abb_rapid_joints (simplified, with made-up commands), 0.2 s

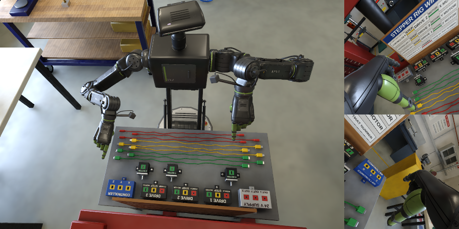R joints 34 59 -20 134 32 -97 34, 455 -333 210, 23 -31 -92, 97 1 24, 71, tips 15 -12 123, 15 105 124, 6 43 75, -10 40 66, -21 39 59. L joints 126 59 -82 118 93 -97 58, 401 229 398, 0 0 -100, -100 0 0, 72, tips 15 12 123, 15 -105 124, 6 -44 74, -10 -40 67, -21 -39 60. Torso joints 455. Base. Camera 756 77 1137, -46 -10 -88, -8 99 -8
T_ROB_R: MoveAbsJ [34.4,59.0,-19.7,134.0,32.0,-96.5,34.5], v10, fine, tool0;
T_ROB_R: g_MoveTo 71.4;
T_ROB_R: Set_thumb [15.1,-12.1,123.1];
T_ROB_R: Set_index [15.3,105.4,123.8];
T_ROB_R: Set_middle [5.8,43.2,74.8];
T_ROB_R: Set_ring [-10.1,39.6,66.4];
T_ROB_R: Set_little [-21.1,39.1,59.2];
T_ROB_L: MoveAbsJ [126.4,59.2,-81.7,117.5,93.2,-97.2,58.5], v10, fine, tool0;
T_ROB_L: g_MoveTo 71.6;
T_ROB_L: Set_thumb [15.1,12.1,123.0];
T_ROB_L: Set_index [15.4,-105.4,123.8];
T_ROB_L: Set_middle [6.0,-43.7,74.4];
T_ROB_L: Set_ring [-9.8,-40.0,66.5];
T_ROB_L: Set_little [-21.2,-39.0,59.6];
Set_torso [455.1];
Set_base [0.0,0.0,0.0];

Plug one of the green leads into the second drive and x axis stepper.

T_ROB_R: MoveAbsJ [35.7,57.4,-23.9,133.3,28.4,-98.9,33.2], v100, fine, tool0;
T_ROB_R: g_MoveTo 54.5;
T_ROB_R: Set_thumb [15.1,-0.2,124.7];
T_ROB_R: Set_index [15.4,93.4,125.5];
T_ROB_R: Set_middle [5.8,43.2,74.7];
T_ROB_R: Set_ring [-10.1,39.8,66.1];
T_ROB_R: Set_little [-21.3,39.1,59.7];
T_ROB_L: MoveAbsJ [122.1,61.3,-84.1,121.1,87.6,-94.9,57.7], v300, fine, tool0;
T_ROB_L: g_MoveTo 54.8;
T_ROB_L: Set_thumb [15.1,0.3,124.0];
T_ROB_L: Set_index [15.4,-93.4,125.0];
T_ROB_L: Set_middle [5.7,-43.1,74.7];
T_ROB_L: Set_ring [-9.9,-40.2,66.5];
T_ROB_L: Set_little [-20.6,-39.0,59.8];
Set_base [-0.1,0.0,0.0];
